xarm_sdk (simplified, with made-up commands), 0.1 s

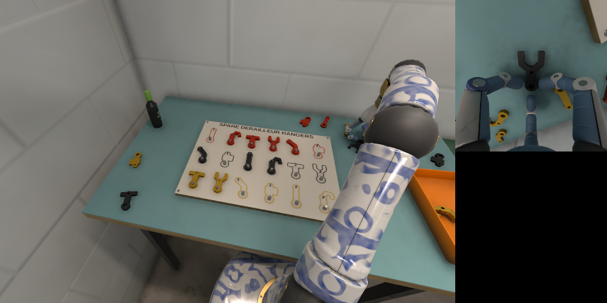R 535 -328 990, 0 0 -100, 98 19 0, 29, tips 0 -23 132, 19 11 133, -19 11 132. Base. Camera 19 150 1510, 67 0 -74, -1 -100 0
arm.set_servo_cartesian([534.9, -328.3, 990.4, -179.9, 0.1, 101.0])
arm.set_gripper_position(174)
arm.move_thumb(0.0, -22.9, 132.4)
arm.move_index(19.2, 11.0, 132.6)
arm.move_middle(-19.5, 11.5, 132.4)
base.move(0.0, 0.0, 0.0)

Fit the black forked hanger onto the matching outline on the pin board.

arm.set_servo_cartesian([534.5, -327.3, 980.5, -179.9, 0.2, 101.0])
arm.move_thumb(0.0, -23.0, 132.4)
arm.move_index(19.1, 10.9, 132.7)
arm.move_middle(-19.7, 11.6, 132.1)
base.move(0.0, -0.1, 0.0)
